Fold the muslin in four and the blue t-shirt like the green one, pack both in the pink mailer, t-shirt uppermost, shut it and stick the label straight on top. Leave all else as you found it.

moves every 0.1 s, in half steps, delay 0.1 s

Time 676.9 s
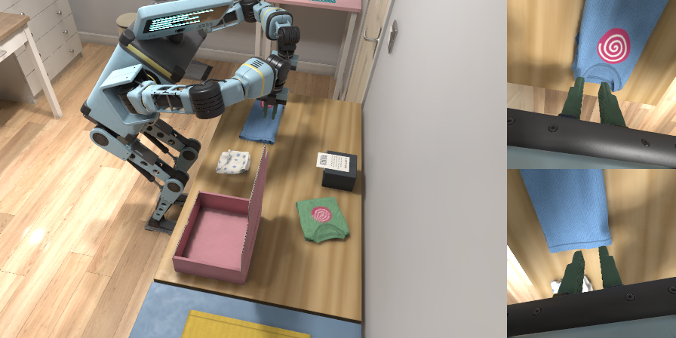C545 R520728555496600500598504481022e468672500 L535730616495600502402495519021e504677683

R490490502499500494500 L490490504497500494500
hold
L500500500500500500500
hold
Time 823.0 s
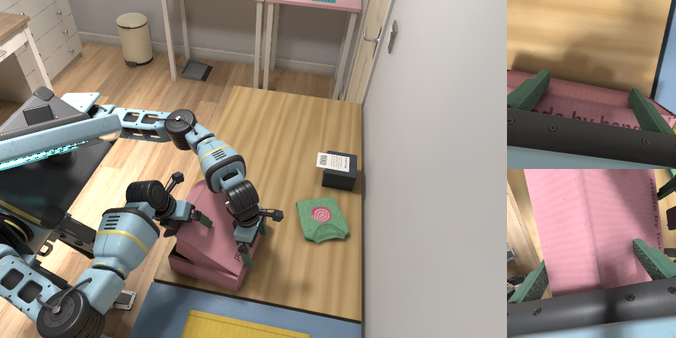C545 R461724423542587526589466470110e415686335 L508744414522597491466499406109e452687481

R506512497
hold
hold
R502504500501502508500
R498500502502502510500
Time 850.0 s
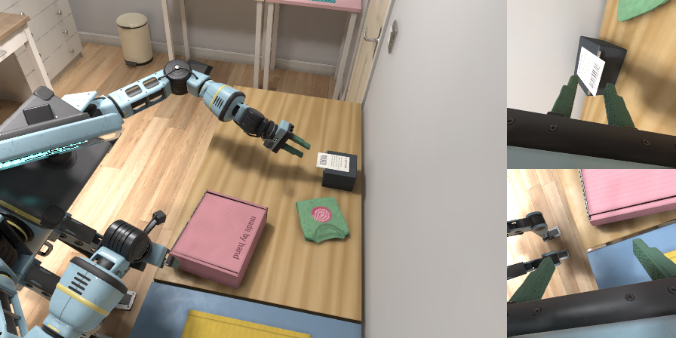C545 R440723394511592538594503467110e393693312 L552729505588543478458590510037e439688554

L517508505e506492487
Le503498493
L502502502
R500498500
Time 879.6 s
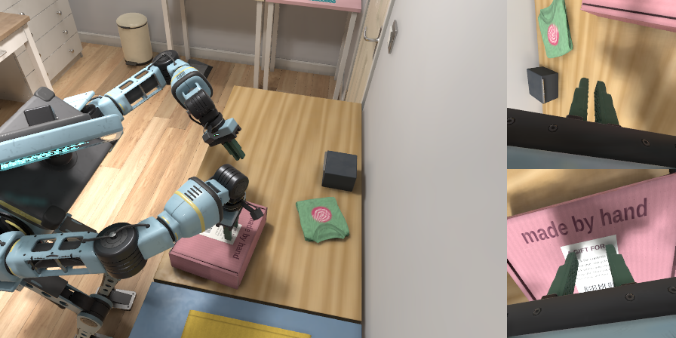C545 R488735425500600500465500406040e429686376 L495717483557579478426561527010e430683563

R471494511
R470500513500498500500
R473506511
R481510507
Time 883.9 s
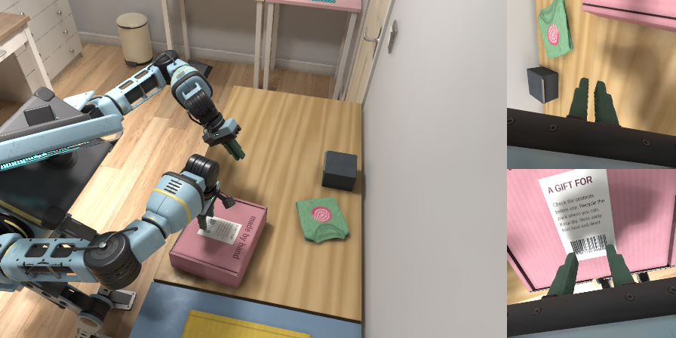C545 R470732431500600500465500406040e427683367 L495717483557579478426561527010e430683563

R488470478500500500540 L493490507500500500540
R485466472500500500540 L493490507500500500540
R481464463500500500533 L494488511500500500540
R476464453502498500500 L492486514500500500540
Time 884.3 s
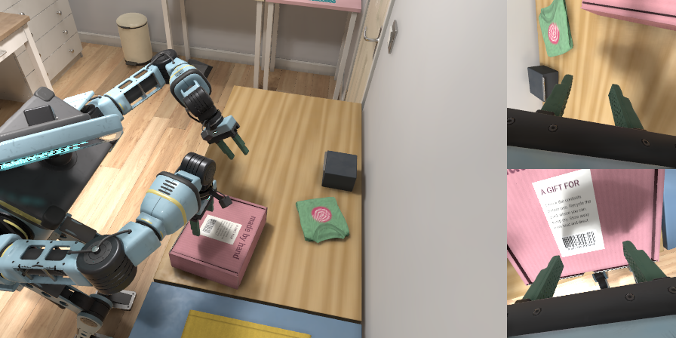C545 R468726427500600500465500406091e426680363 L494715484557579478426561527059e429683564

R470464442506494499500 L491486516500500500537
R466464433510490496500 L491486516
R463466423510490496500 L491486516
R460468418510490496500e448498407 L491486518
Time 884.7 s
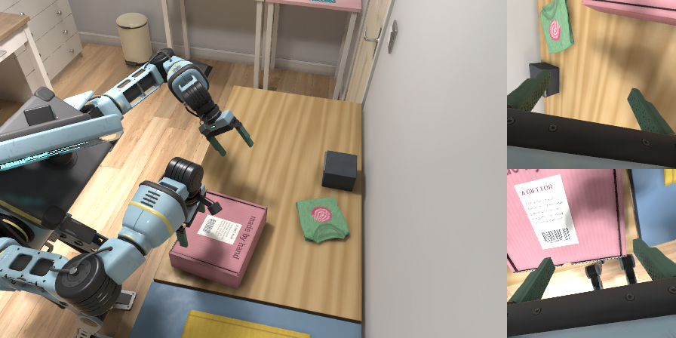C545 R461718414502600504470505405110e420677348 L492712487557579478426561527110e426683566

R458472418510488496500e442500410 L493488517e490512512
R458478420510488496500e439506417 L495490517
R463484423508490499500 L497494517
R468488430508492499500 L496494513
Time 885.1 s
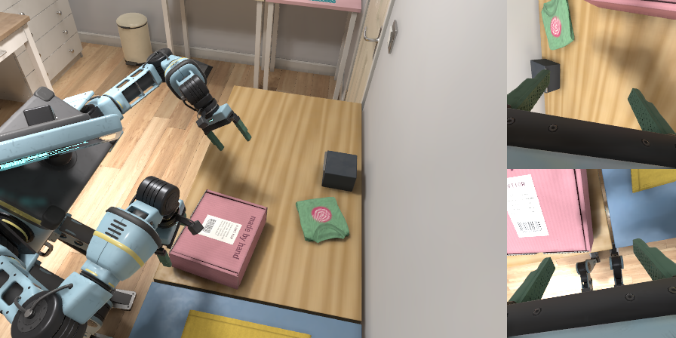C545 R452712396506599512478513403110e407678328 L490709491557579478426561527110e424684568

R472492442506494499500 L498496511
R476496451504494499500 L497496509
R481498461504496499500 L499498506
R486500468504496499500 L499500504
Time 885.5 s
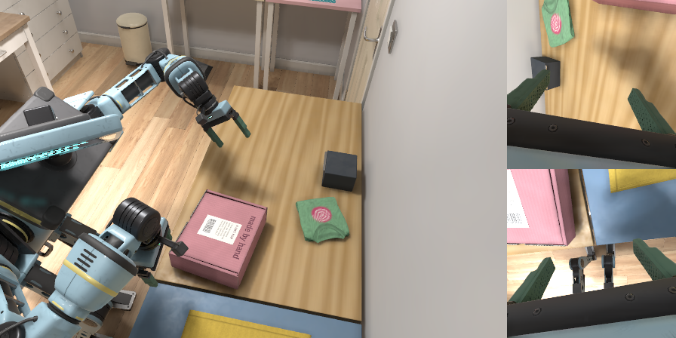C545 R446710383507598517483518403110e397681317 L490708494557579478426561527110e422685570

R493500481 L501500504
R497500494
hold
hold
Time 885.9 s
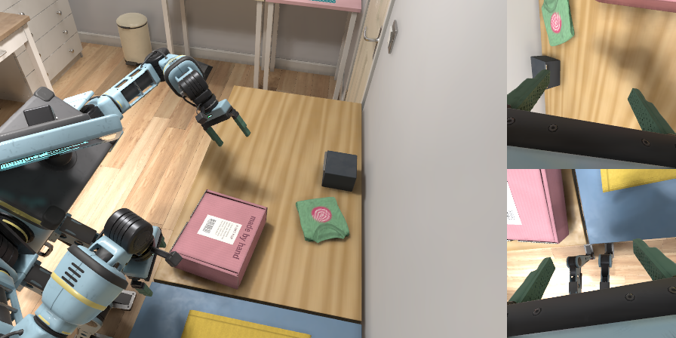C545 R444710379507598519485520403110e393683313 L490708494557579478426561527110e422685570

hold
hold
hold
hold
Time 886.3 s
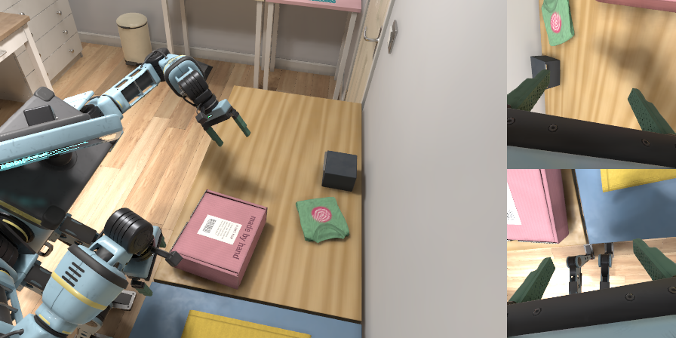C545 R444710379507598519485520403110e393682314 L490708494557579478426561527110e422685570

hold
hold
hold
hold
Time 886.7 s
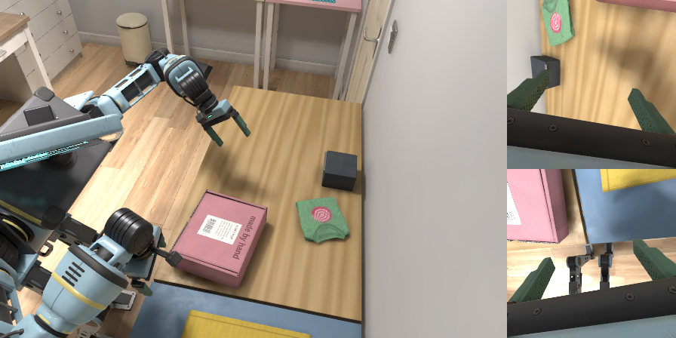C545 R444710379507598519485520403110e393682314 L490708494557579478426561527110e422685570

done
